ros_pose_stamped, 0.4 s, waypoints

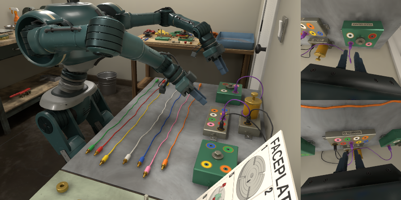R 557 -10 105, 73 17 -66, -25 97 -3, 21. L 606 246 143, 58 -11 -81, 23 97 4, 21. Base. Camera 657 -809 484, -33 84 -44, 93 36 0
right_pose: {position: {x: 0.5569, y: -0.0101, z: 0.1054}, orientation: {x: -0.119, y: 0.903, z: 0.040, w: 0.411}}
right_gripper: {position: 0.0210}
left_pose: {position: {x: 0.6058, y: 0.2458, z: 0.1428}, orientation: {x: 0.114, y: 0.944, z: -0.019, w: 0.310}}
left_gripper: {position: 0.0210}
base: {forward: 0.0000, left: 0.0000, turn_left: 0.000}

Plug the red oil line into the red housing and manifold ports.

right_pose: {position: {x: 0.4878, y: -0.0623, z: 0.1186}, orientation: {x: -0.264, y: 0.926, z: -0.047, w: 0.266}}
left_pose: {position: {x: 0.5306, y: 0.2631, z: 0.1562}, orientation: {x: 0.258, y: 0.947, z: 0.063, w: 0.180}}
base: {forward: 0.0002, left: 0.0000, turn_left: 0.000}
